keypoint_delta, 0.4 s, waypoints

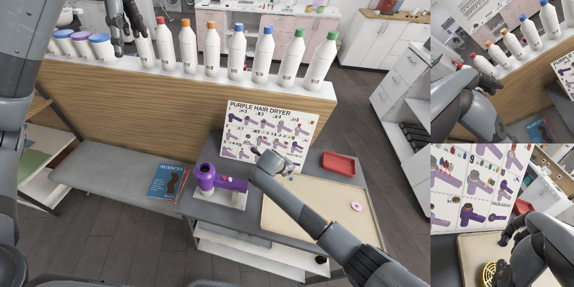R 274 681 428, 2 100 3, 87 -4 49, 10, tips 17 27 107, 26 65 109, 6 44 75, -13 40 67. L -198 154 456, 0 100 0, -10 0 -99, 96, tips 17 13 122, 29 -106 123, 6 -107 125, -18 -107 121. Base. Camera 1625, 0 75 66, 100 0 0

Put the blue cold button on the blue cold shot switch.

R595564523502499508501499485t500501500i500499500m500500500r500500499 L500500500 B500500500
